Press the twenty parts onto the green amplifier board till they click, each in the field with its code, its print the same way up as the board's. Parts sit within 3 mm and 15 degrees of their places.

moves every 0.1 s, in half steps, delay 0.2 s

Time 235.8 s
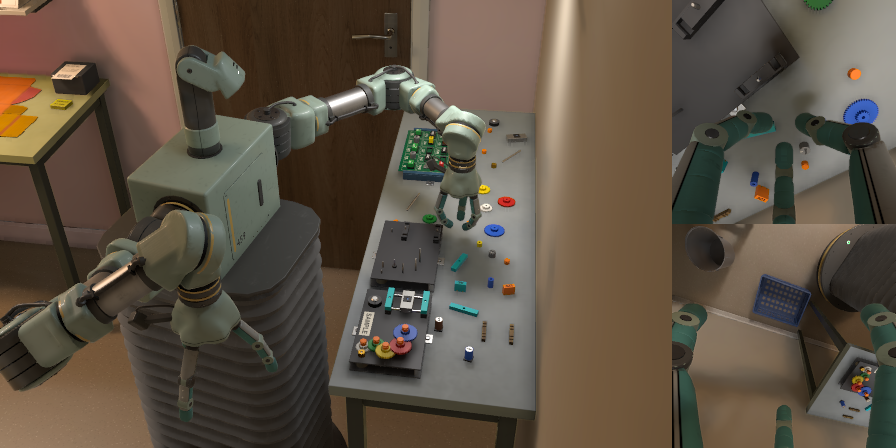C536 R449712449500600500538500592142t500418647i571541647m429541647e389689440 L562772614500600501528499596026t500521647i518490647m482490647e530716676

L492500361498464500500
L494504375500468500500e547512387
L494512393500472500500e536510400
L496524430500478500500e520520433
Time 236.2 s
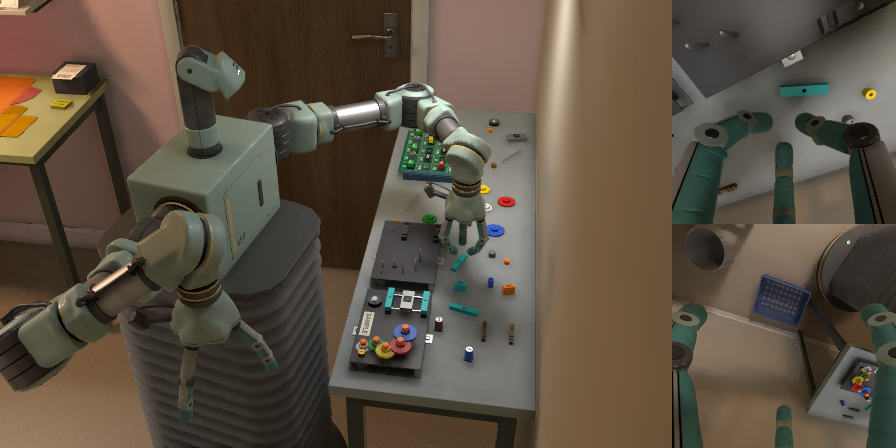C536 R449712448500600500538500592142t500418647i571541647m429541647e389689440 L561773593500600500510500599026t500521647i518490647m482490647e538718662

L496534462498484498500e508528464
L497528488
hold
L500504502
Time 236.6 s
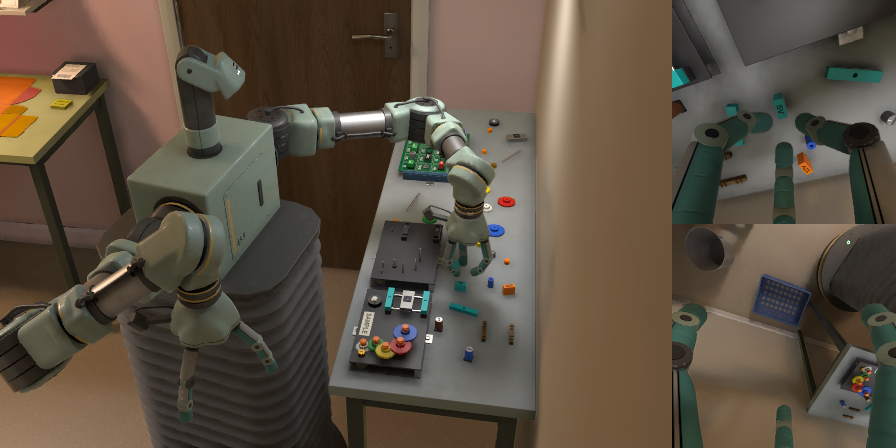C536 R449712448500600500538500592142t500418647i571541647m429541647e389688440 L560777581500600501498499600026t500521647i518490647m482490647e543721649

hold
hold
hold
hold
L498498504
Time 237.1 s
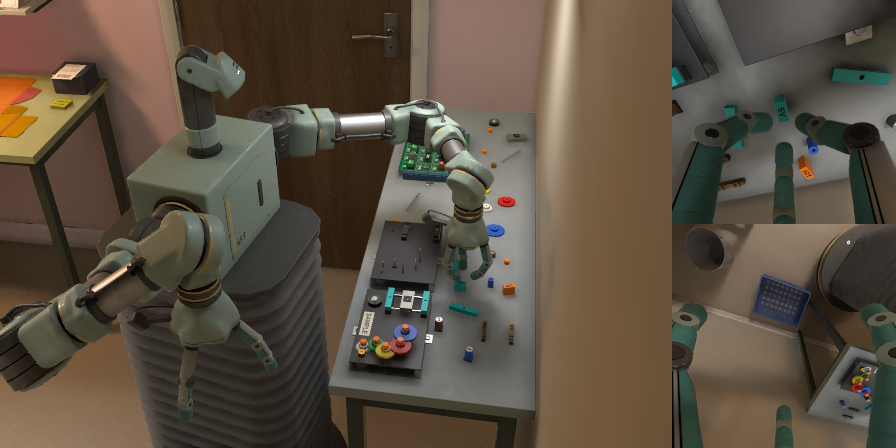C536 R449712448500600500538500592142t500418647i571541647m429541647e389689440 L561778580500600500497500600026t500521647i518490647m482490647e543723649

L498498506
hold
L500498506
hold
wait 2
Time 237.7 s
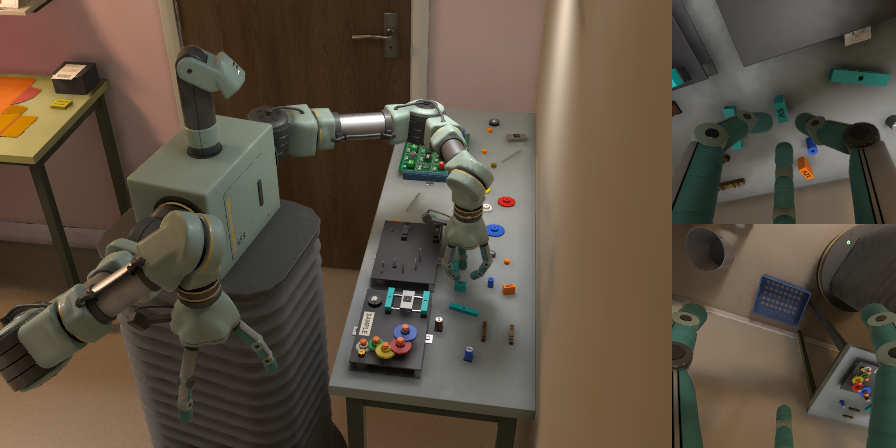C536 R449712448500600500538500592142t500418647i571541647m429541647e389689440 L560778581500600500497500600026t500521647i518490647m482490647e543723649

L496512500500496502500
L496526498
L494538498500496502500
L498538500
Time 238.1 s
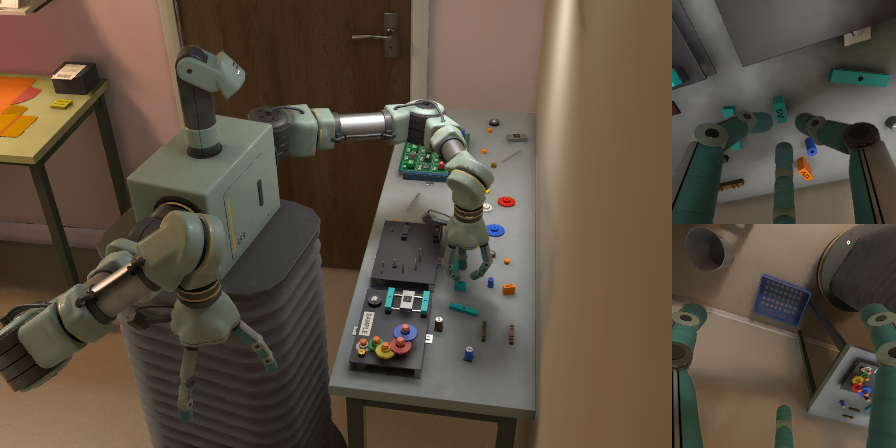C536 R449712448500600500538500592142t500418647i571541647m429541647e389689440 L560779581500600500496500600026t500521647i518490647m482490647e542723649

L498532502
L498522502
L498512502
hold
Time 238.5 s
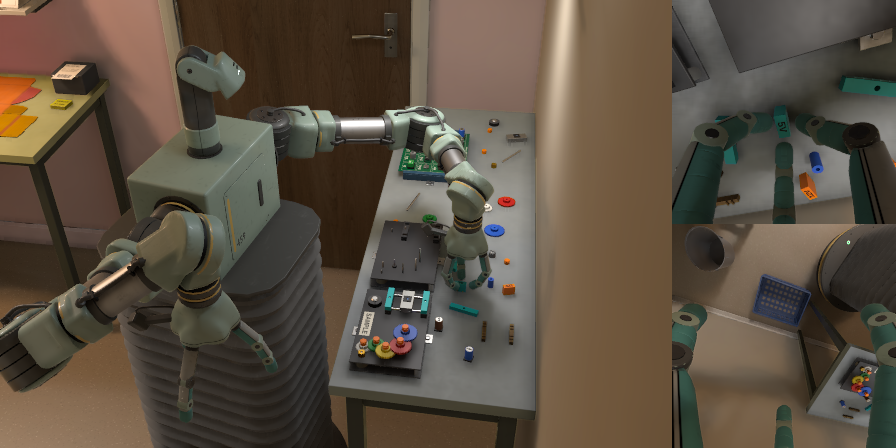C536 R449712448500600500538500592142t500418647i571541647m429541647e389689440 L560786581499600500495500600026t500521647i518490647m482490647e542727649

hold
Lt500496500i496502500m504502500
Lt500495500i495503500m505502500
Lt500495500m505503500
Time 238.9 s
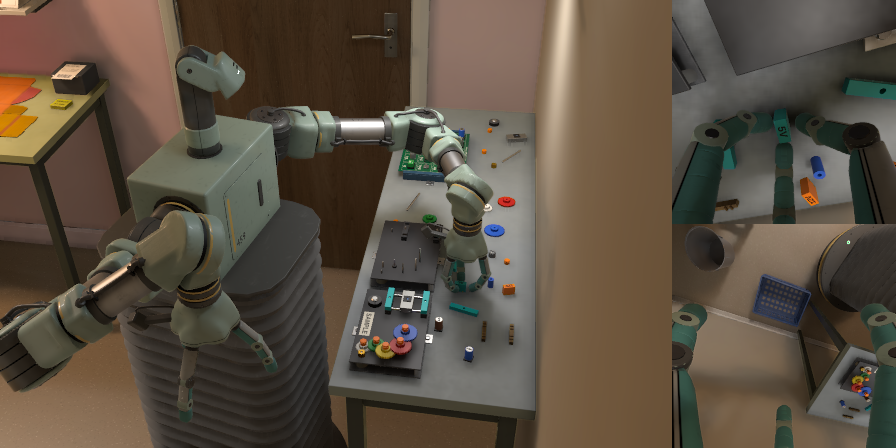C536 R449712448500600500538500592142t500418647i571541647m429541647e389689440 L560787581499600500495500600026t500521647i518490647m482490647e542728649

Lt500495500i495503500m505503500
Lt500495500i495503500m505503500
Lt500497500i495503500m503502500
Lt500497498i496502497m504502497
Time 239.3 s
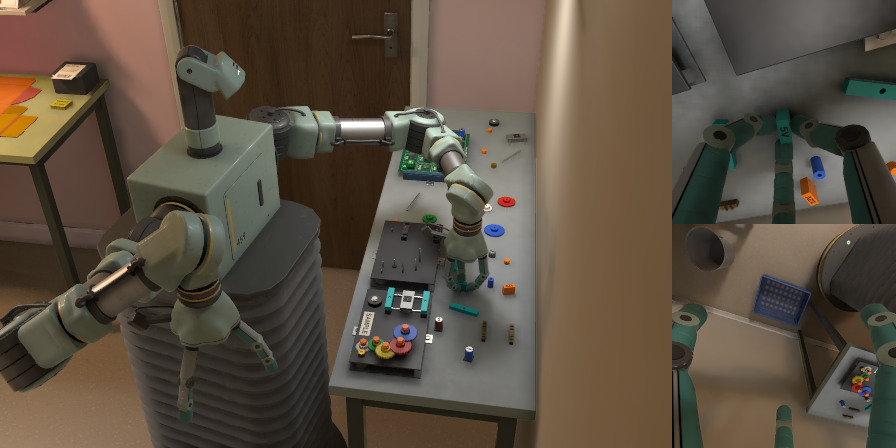C536 R449712448500600500538500592142t500418647i571541647m429541647e389689440 L560787581499600500495500600015t500515647i513493647m487492647e542728649

Lt500494497i492504495m508505495
Lt500494496
L500490502i493504496
L500480502t500495497
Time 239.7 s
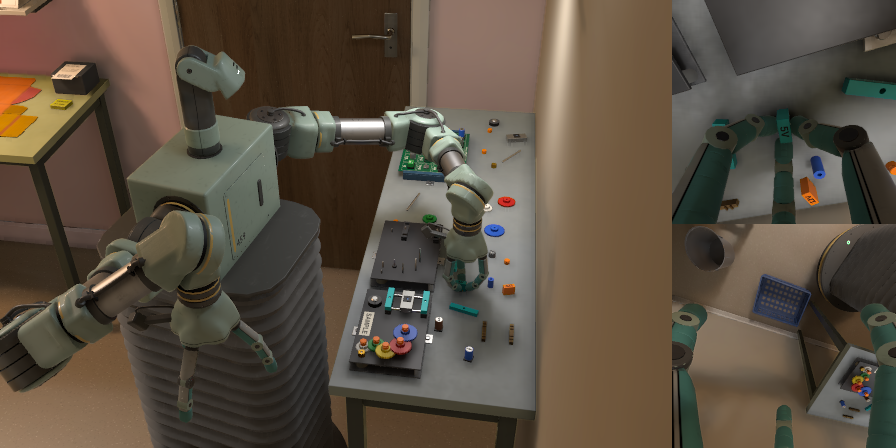C536 R449712448500600500538500592142t500418647i571541647m429541647e389689440 L560787581499600500495500600012t500514647i512493647m488493647e542728649

L500466502m506504497
L498462502
L498468502
hold
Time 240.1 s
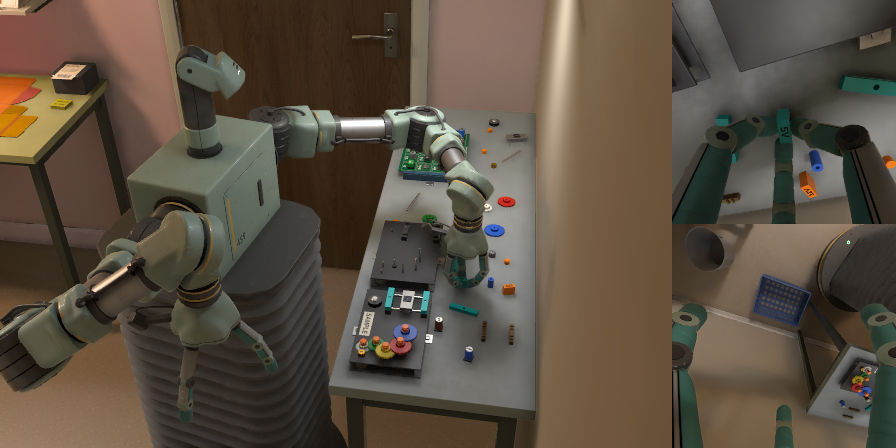C536 R449712448500600500538500592142t500418647i571541647m429541647e389689440 L560784581499600500495500600012t500514646i512494646m488493646e542727649

hold
hold
hold
L499484520500508500500
L499472542500516500500
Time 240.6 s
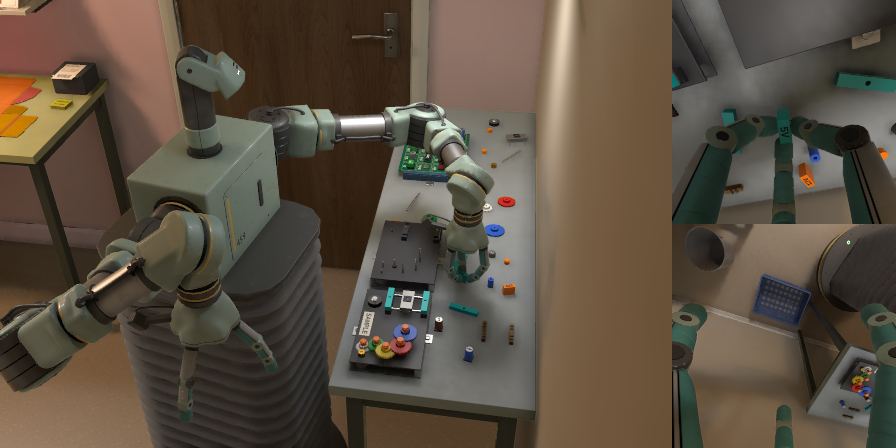C536 R449712448500600500538500592142t500418647i571541647m429541647e389689440 L560781580499600500495500600012t500514646i512494646m488493647e542724649

L501468580500528500500
L501476610500534500500
L500486634500540500500
L501490644498542500500
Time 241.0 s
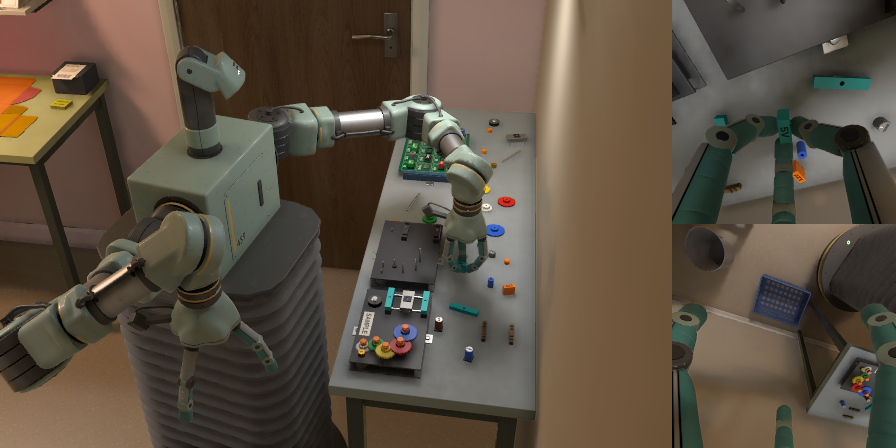C536 R449712448500600500538500592142t500418647i571541647m429541647e389689440 L560777588499600500505500600012t500514646i512494646m488493647e541722653

L501492648500544500500i494504497m506505497
L501492648500546500500
L501492648500546500500
L501492648500546500500
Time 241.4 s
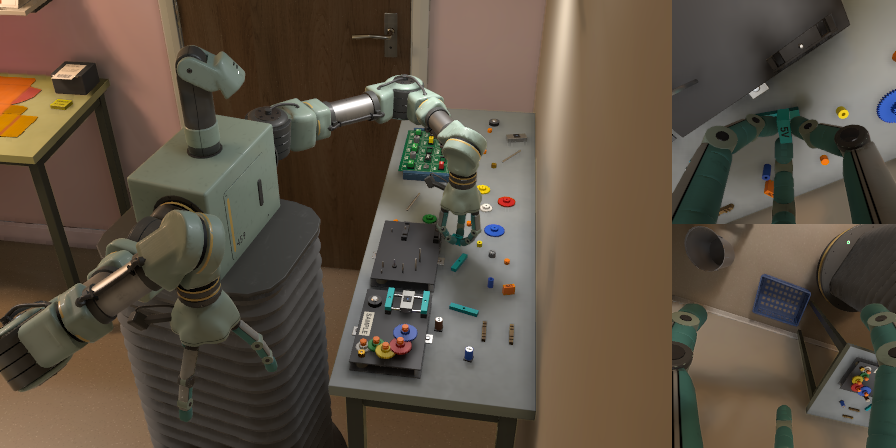C536 R449712449500600500538500592142t500418647i571541647m429541647e389689440 L561776611500600500528500596012t500514646i512494646m488493647e533718673

L501492648500544500500
L501492648500544500500
L501492648500544500500
L501492646500546500500
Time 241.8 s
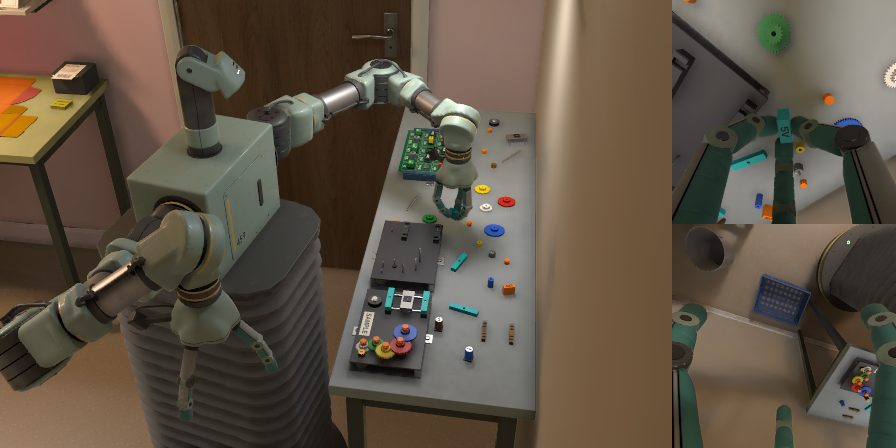C536 R449712449500600500538500592142t500418647i571541647m429541647e389689440 L561775635499600500552501586012t500514646i512494646m488493647e520715689

L501490646502546500500
L501490646502546500500
L501490648502546500500
L501492648500546500500
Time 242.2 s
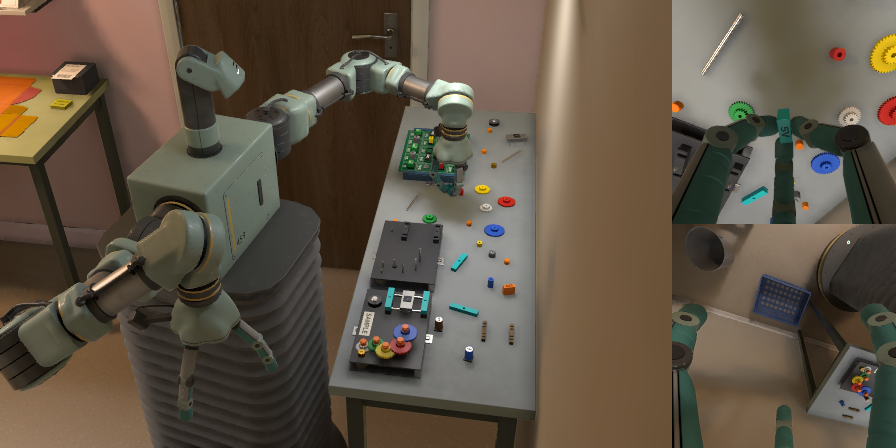C536 R449712449500600500538500592142t500418647i571541647m429541647e389689440 L562774662499600500574501567012t500514646i512494646m488493647e504713702

L501492648500546498500
L499492646500546498500
L499492642500544498500
L500496634500542500500
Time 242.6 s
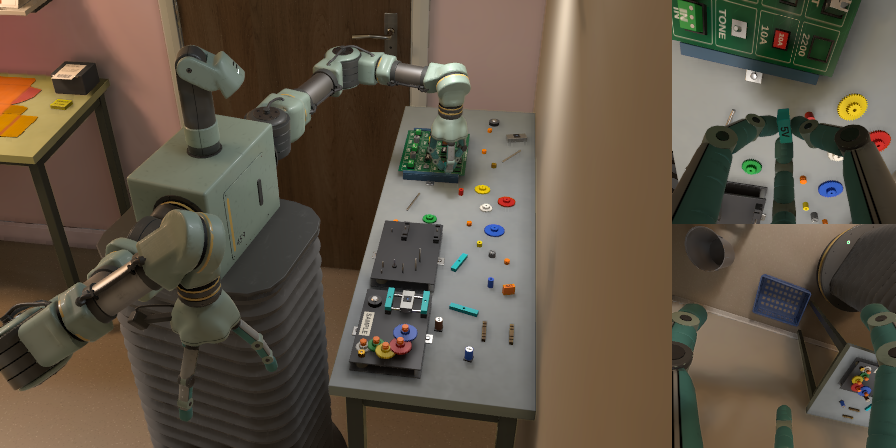C536 R449712449500600500538500592142t500418647i571541647m429541647e389689440 L562773684499600499587501549012t500514646i512494646m488493647e497713706

L499510612502538500500m505506497
L499524586502532500500
L499534552502524498500
L499536524
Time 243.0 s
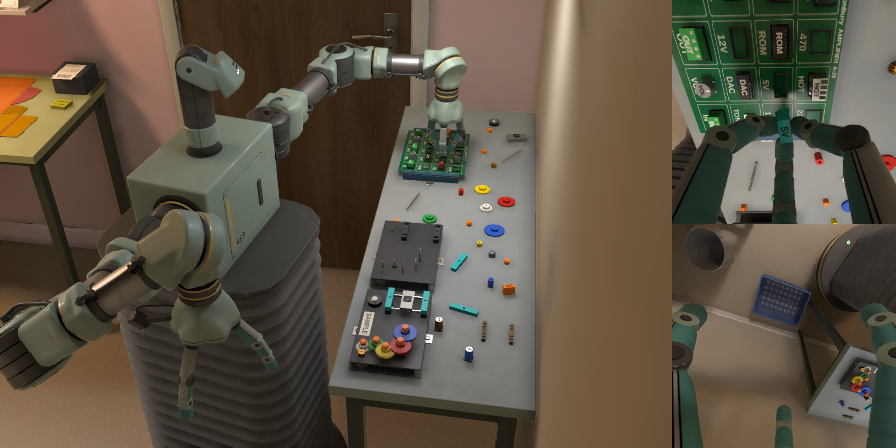C536 R449712449500600500538500592142t500418647i571541647m429541647e389689440 L563774706499600499597501526012t500514646i512494646m488494647e493713708

L498526506500508498500
hold
hold
L498498500
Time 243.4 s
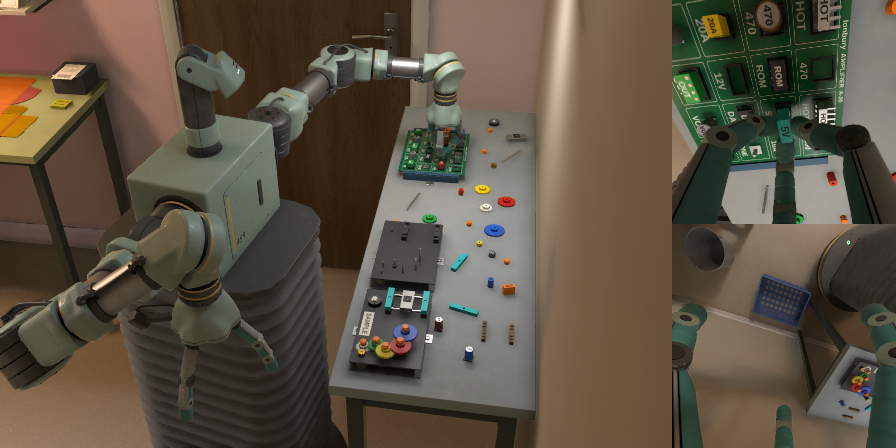C536 R449712449500600500538500592142t500418647i571541647m429541647e389689440 L563779710499600499598501520012t500514646i512494646m488494647e493713708

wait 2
L498500498500502500500m506504497
L496502498498506502500
L496506498
L496506500
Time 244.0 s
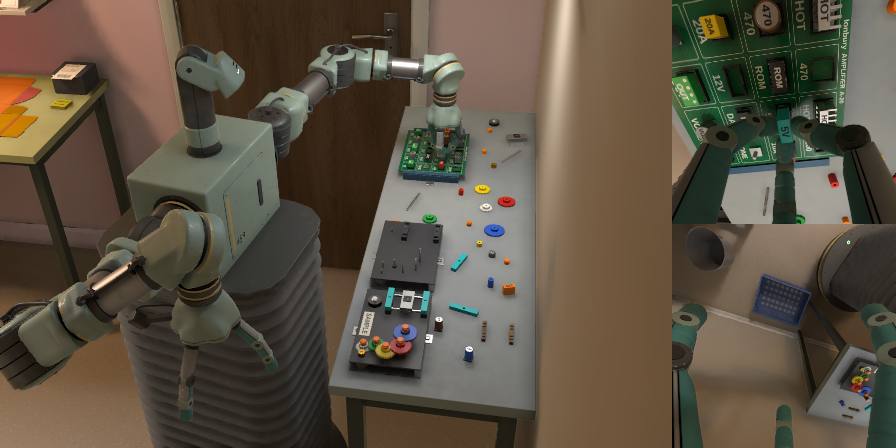C536 R449712449500600500538500592142t500418647i571541647m429541647e389688440 L563780710500600499598500519012t500514646i512494646m488494647e493713708

L498506500500502500500
L498504500
hold
hold
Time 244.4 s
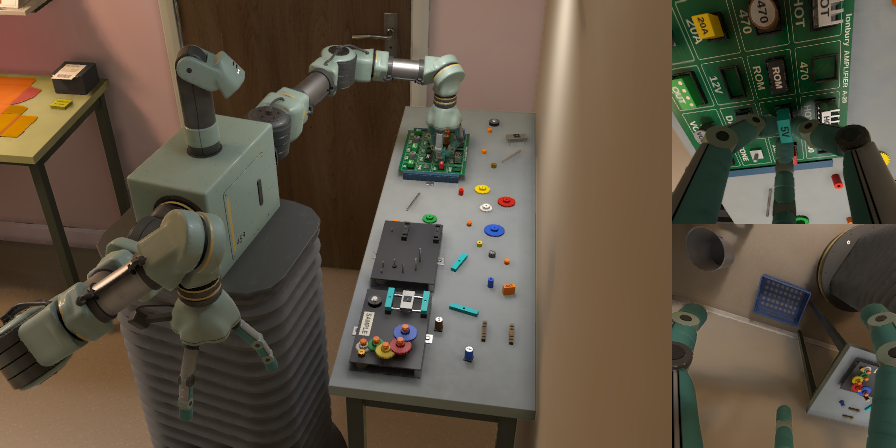C536 R449712449500600500538500592142t500418647i571541647m429541647e389688440 L563781709499600499599502517012t500514646i512494646m488494647e493713708

L498498500
hold
hold
hold
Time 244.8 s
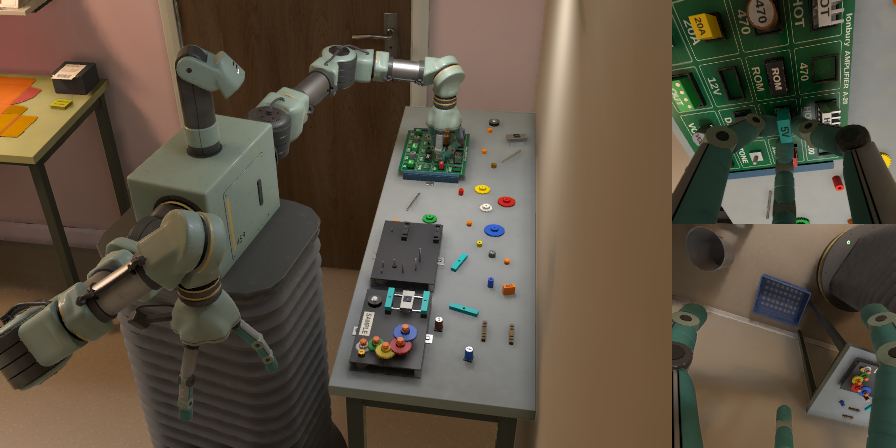C536 R449712449500600500538500592142t500418647i571541647m429541647e389688440 L563782709499600499599501516012t500514646i512494646m488494647e493713708

hold
L498496498
hold
hold
L496498498
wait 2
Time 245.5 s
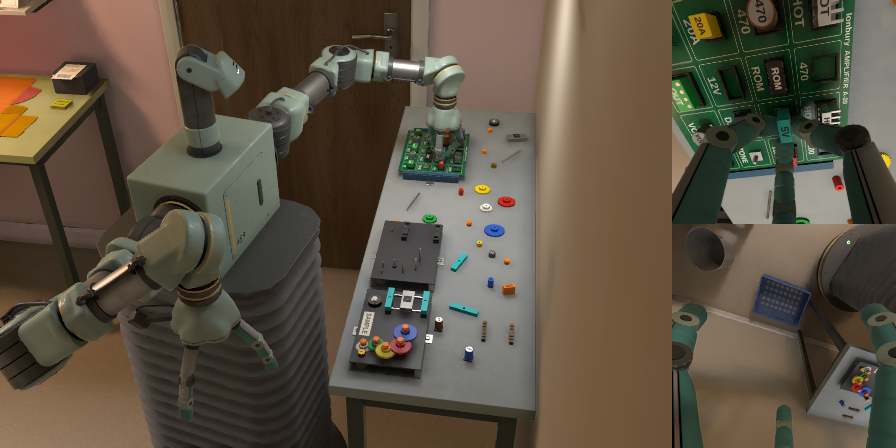C536 R449712449500600500538500592142t500418647i571541647m429541647e389688440 L563782709499600499599501516012t500514646i512494646m488494647e493713708

L498496498
Lt500497499i497502498m503502498
Lt500499500i499500500m499500500
Lt500502500i501499500m499499500
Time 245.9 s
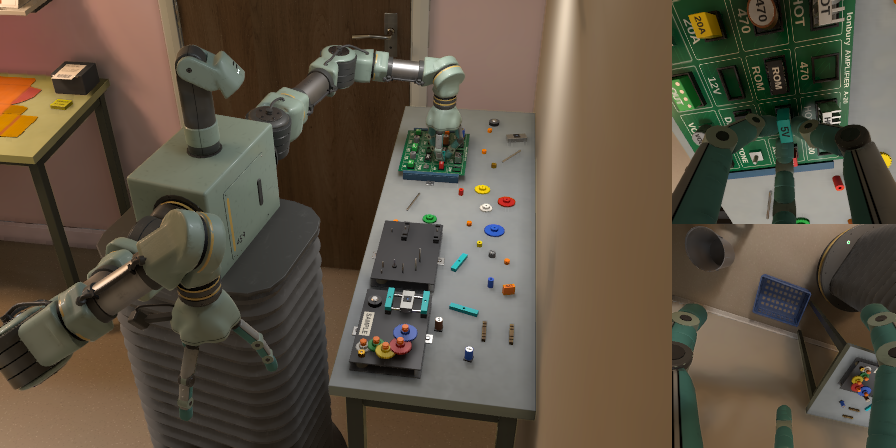C536 R449712449500600500538500592142t500418647i571541647m429541647e389688440 L562782709499600499599501516012t500514646i512494646m488494647e493713708

Lt500503500i502499500m497499500
Lm498499500
hold
Lt500499500i502499500m499499500
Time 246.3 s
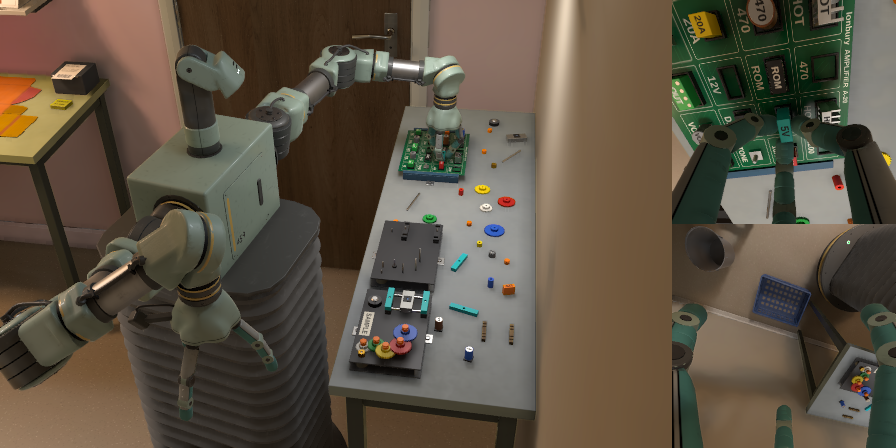C536 R449712449500600500538500592142t500418647i571541647m429541647e389688440 L563782709499600499599501516016t500517647i514493647m486493647e493713708

Lt500499500m499499500
L498492500t500500499i501499500
L496482500t500501500
L498474500t500498500i496501499m503501499
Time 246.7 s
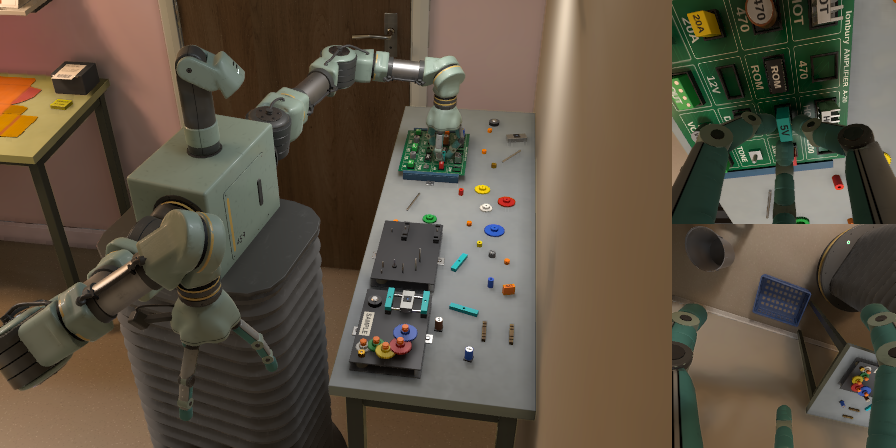C536 R449712449500600500538500592142t500418647i571541647m429541647e389688440 L563782709499600499599501516018t500517647i515492647m485492647e493713708

L498470500t500494499i492504497m508504497
L498472500t500498500i497501500m503501500
L498478502t500496501i497502501m503501501
L500484504502500498500t500497501i498501502m502501502
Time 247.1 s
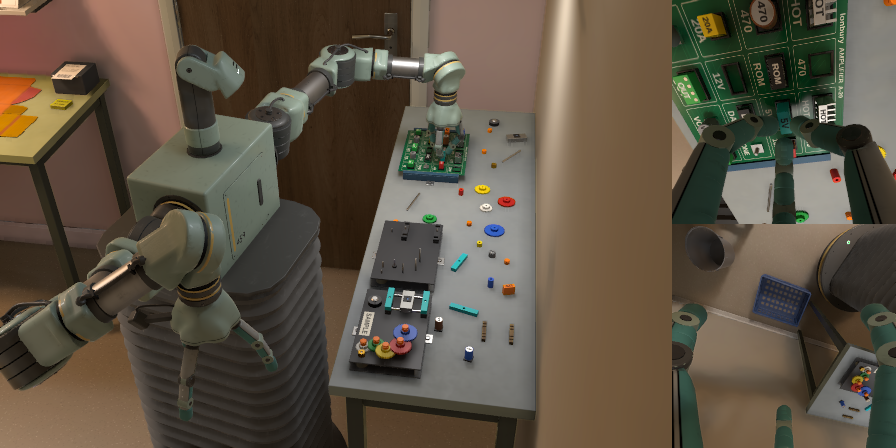C536 R449712449500600500538500592142t500418647i571541647m429541647e389688440 L563778709499600499599501516009t500513646i510494645m490494645e493713708

L500490504t500496500i497502500
L500494504t500494500i495503500m505503500
L500500504t500495500i495503500m505503500
L500504504t500495500m505503499
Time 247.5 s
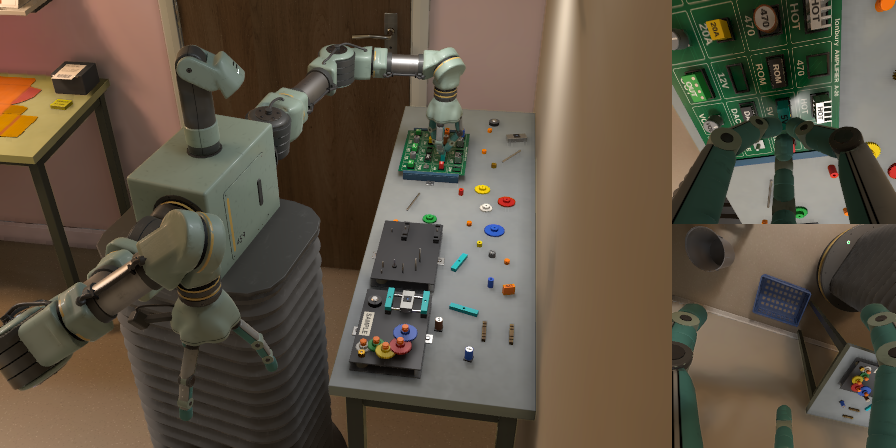C536 R449712449500600500538500592142t500418647i571541647m429541647e389688440 L563776710499600499599501516005t500510647i509495647m491495647e493713708

L500508502t500497499i496502498m505503498
L498510500t500494497i493504496m507504496
L498514500
L498516500
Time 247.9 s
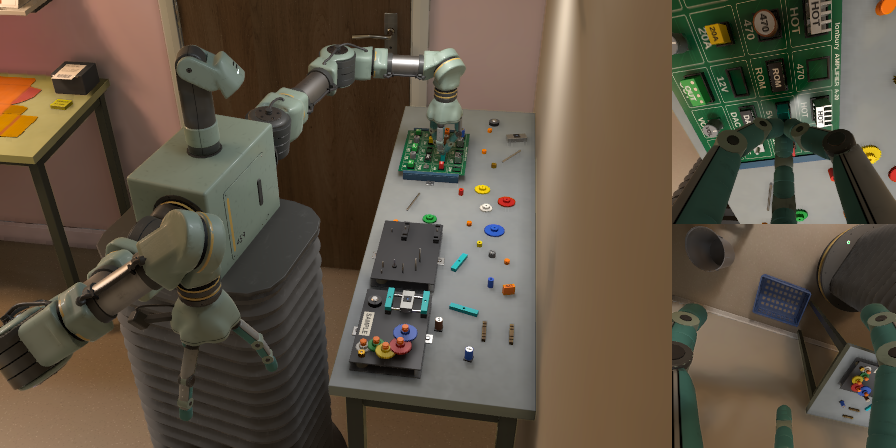C536 R449712449500600500538500592142t500418647i571541647m429541647e389688440 L563777710499600500599501516000t500508648i507496648m493496648e493713708

L498524500
L498530500t500492496i491505495m509505495
L498534500
L500534502t500492496
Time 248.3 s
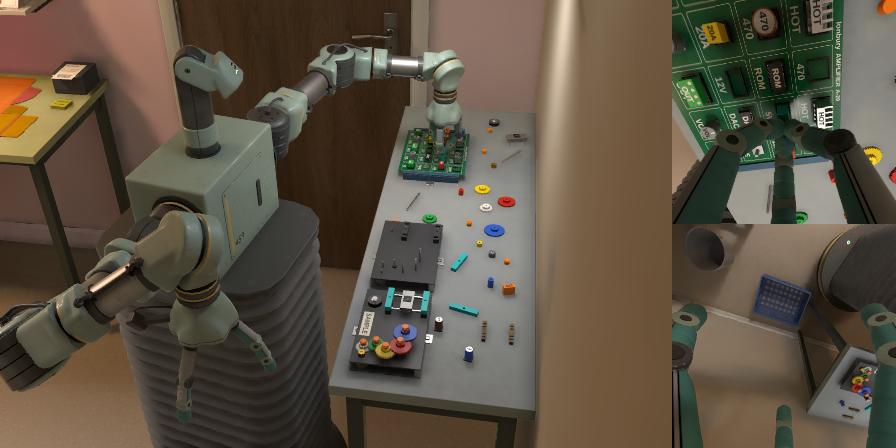C536 R448712448500600500538500592142t500418647i571541647m429541647e389688440 L563778710500600500599500516000t500508647i506497647m494497647e493713708

L500534502500500502500
hold
hold
hold
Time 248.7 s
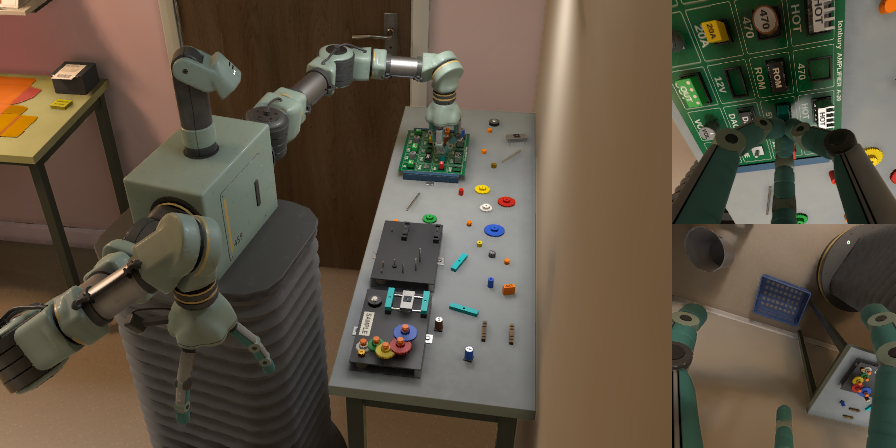C536 R448712448500600500538500592142t500418647i571541647m429541647e389688440 L563778710501600500599499517000t500508647i507498646m495497646e493713708

L500512502
L500490502
L502466500500498502500t500497498i495501498m503501498
L500444492500494500500t500505499i504496500m495497500
L503436458500486500500t500511500i510494500m490494500
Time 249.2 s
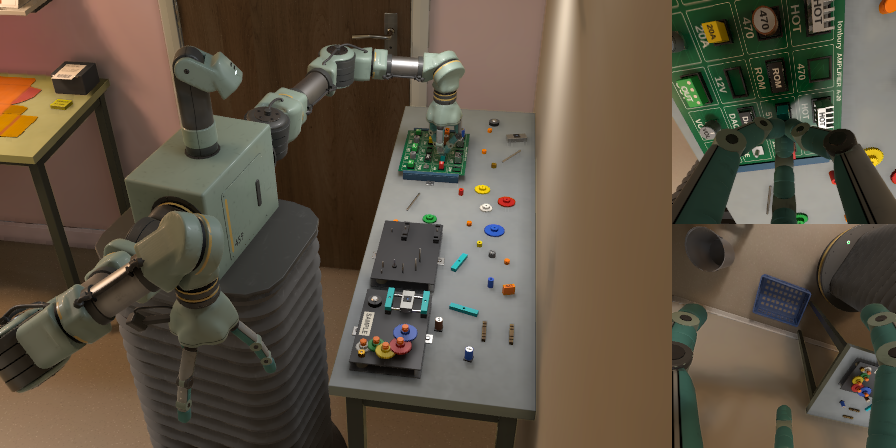C536 R449712449500600500538500592142t500418647i571541647m429541647e389688440 L563778710500600500599500516000t500507647i506497647m494497647e493713708

L505446418500480500500t500511500i510494500m490494500
L511464382500474500500
L516480365500472500500
L518490361500472500500
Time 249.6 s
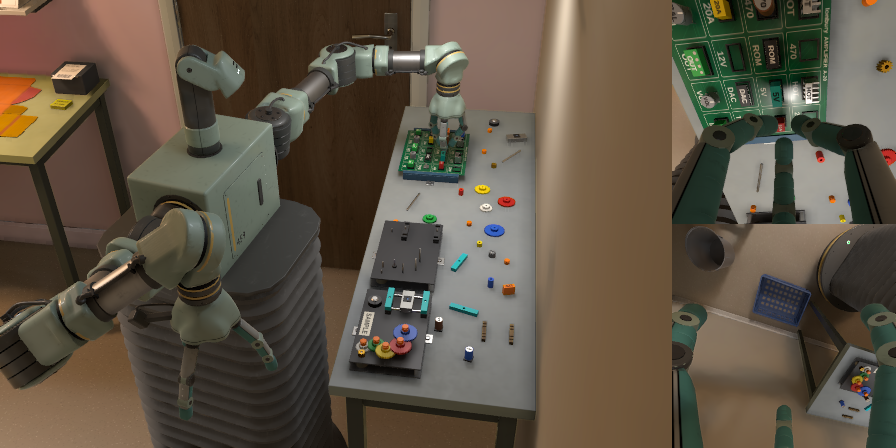C536 R449712449500600500538500592142t500418647i571541647m429541647e389688440 L564769703500600500597500524018t500518647i515492646m486492646e494712708

L519494359500472500500
L518492361498472500500
L517492359498472500500
L517492359498472500500
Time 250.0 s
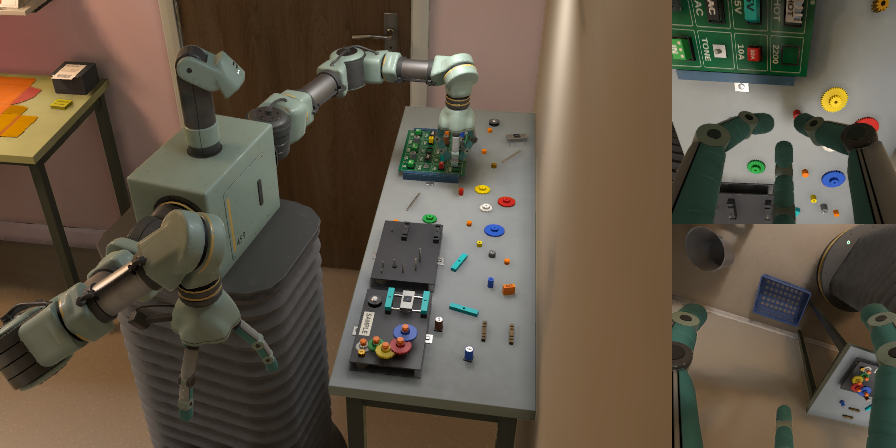C536 R449712449500600500538500592142t500418647i571541647m429541647e389688440 L568768680500600501592500539023t500519647i517490647m483490647e500713704

L517492359500472500500e576506445
L519492359500470500500e576502439
L519492359500470500500e576506431
L517492359498472500500e577508425
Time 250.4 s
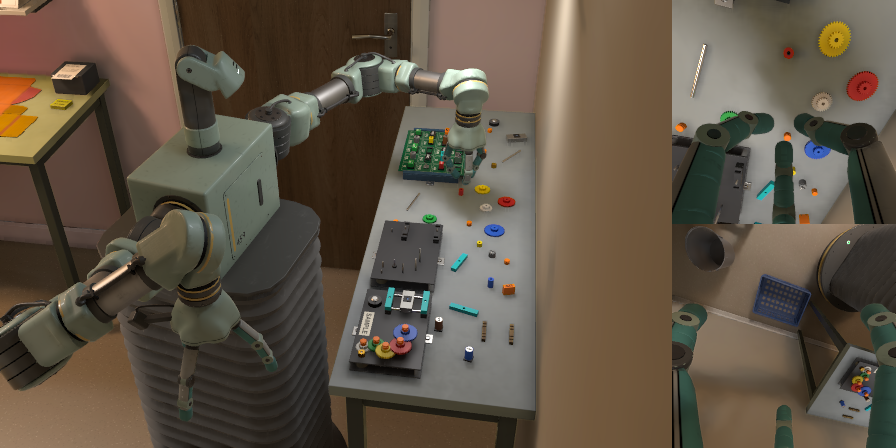C536 R449712449500600500538500592142t500418647i571541647m429541647e389688440 L571767657500600500585500553023t500519647i517490647m483490647e511715697

L517492359498472500500
L517492361500472500500
L519492361500472500500
L519492361500472500500
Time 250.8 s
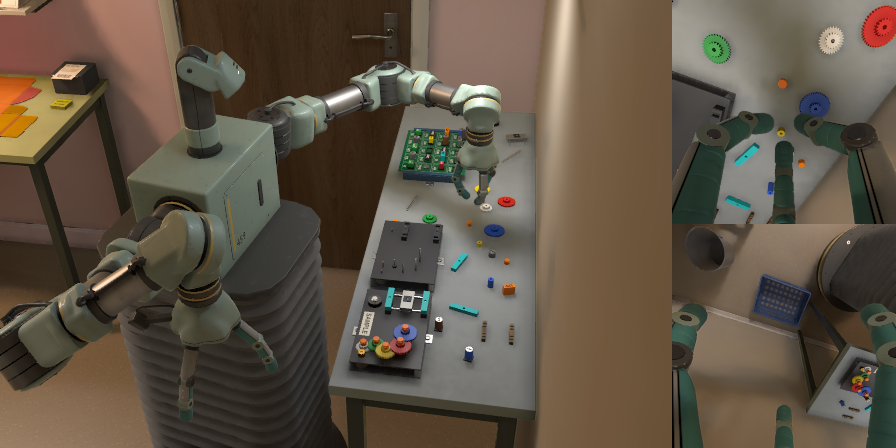C536 R449712449500600500538500592142t500418647i571541647m429541647e389689440 L574766634500600500575500566023t500519647i517490647m483490647e523715685

L519492359500472498500
L517492359498470498500
L517492361498472498500
L516494365498472500500
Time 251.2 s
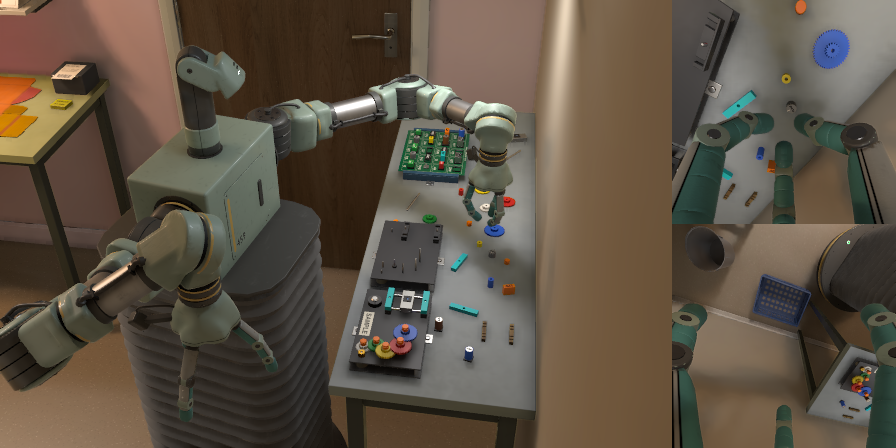C536 R449712449500600500538500592142t500418647i571541647m429541647e389689440 L577765610500600501563500578023t500519647i517490647m483490647e535717669

L516496369500474500500
L515500383500476500500
L512508401500478500500
L508522434500484498500
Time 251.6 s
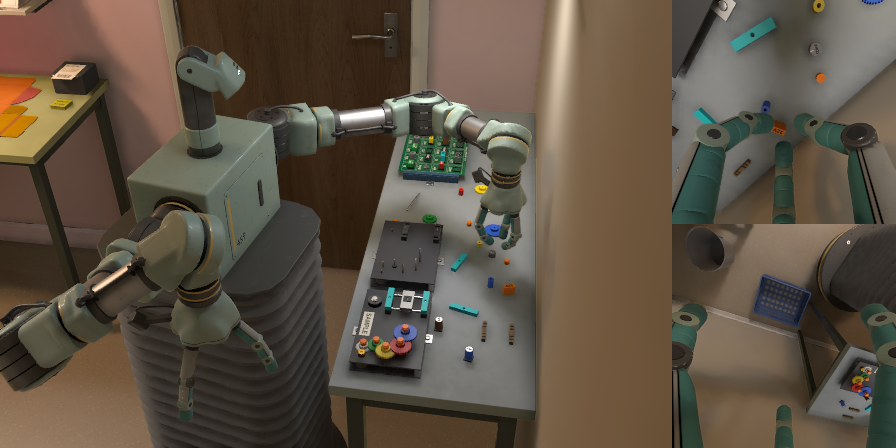C536 R449712448500600500538500592142t500418647i571541647m429541647e389689440 L580765588499600500550500587023t500519647i517490647m483490647e543717649

L502532464498488498500
L499528490
hold
hold
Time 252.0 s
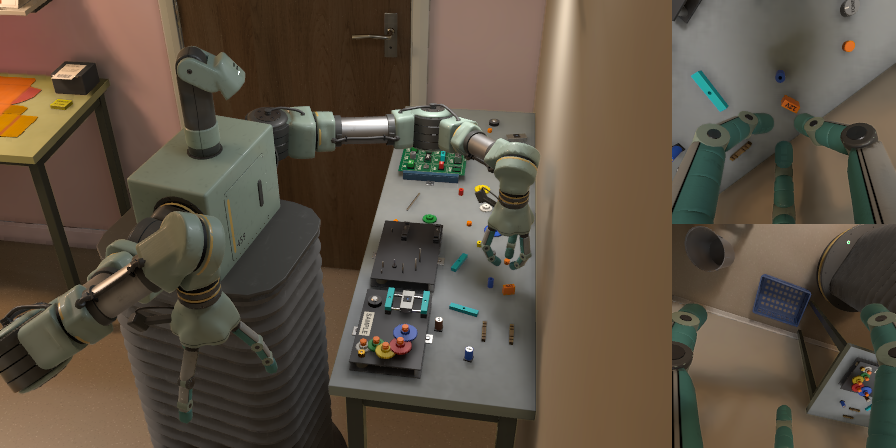C536 R449712448500600500538500592142t500418647i571541647m429541647e389689440 L582768576500600501541500591023t500519647i517490647m483490647e545719636

L500498502500500500500
L500498502
hold
hold
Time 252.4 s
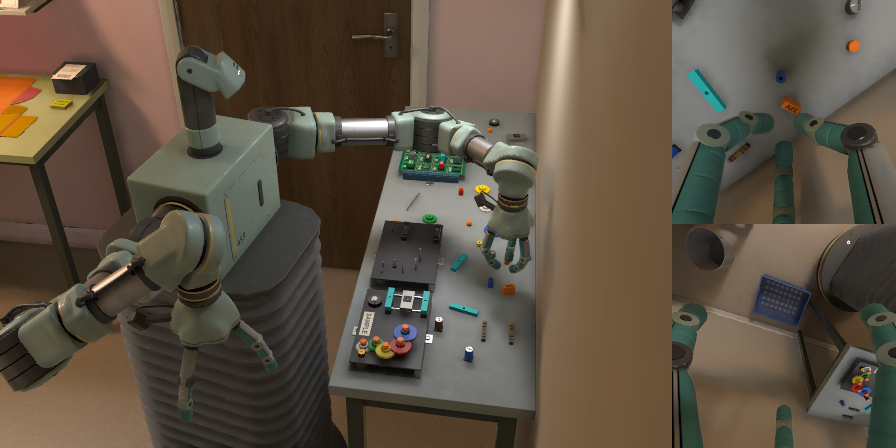C536 R449712448500600500538500592142t500418647i571541647m429541647e389689440 L582770576500600500541500591023t500519647i517490647m483490647e545721636

hold
hold
L498498506
hold
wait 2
